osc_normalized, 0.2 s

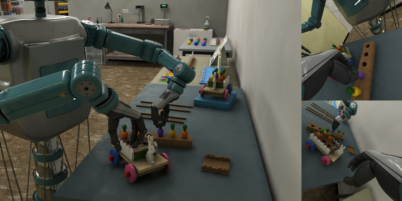R 540 -210 1042, 0 1 -100, 45 90 1, 30, tips 15 25 124, 24 69 125, 6 69 125. L 452 173 938, 0 0 -100, 42 91 0, 4, tips 15 -33 124, 16 -60 125, 7 -44 68. Base. Camera 930 -806 1403, -45 84 -32, 88 47 0

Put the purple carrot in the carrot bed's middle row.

[0.000, 0.000, 0.000, 0.000, 0.000, 0.000, 0.38, 0.000, 0.000, 0.000, 0.000, 0.000, 0.000, 0.000, 0.000, 0.000, 0.000, 0.000, 0.012, 0.000, 0.000, 0.000, 1.00, 0.000, 0.000, 0.000, 0.000, 0.000, 0.000, 0.000, 0.000, -0.012, 0.000, 0.000, 0.000]
